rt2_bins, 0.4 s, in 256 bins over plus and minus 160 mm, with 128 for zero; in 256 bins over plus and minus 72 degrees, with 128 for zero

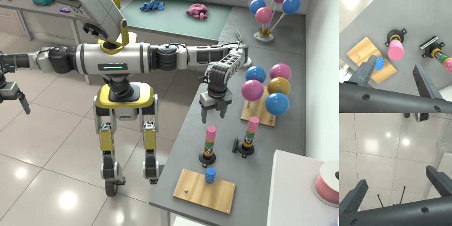R 283 -370 317, 0 0 -100, 0 100 0, 110. L 289 395 263, 0 0 -100, -32 95 0, 70. Base. Camera 1044 206 1030, -72 2 -70, 3 100 -1

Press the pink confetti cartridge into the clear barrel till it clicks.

1 128 128 128 128 128 128 0 128 128 128 128 128 128 94 128 128 128
